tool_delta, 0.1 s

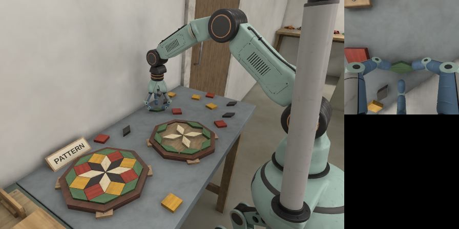R -58 505 961, -1 100 0, -94 -1 35, 48, tips 0 -32 133, 28 16 133, -28 16 132. Base. Camera 525, 2 49 87, 100 -3 0

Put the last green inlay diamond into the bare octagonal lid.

R500500506500500501490t500505500i495497500m505498500 B500500500
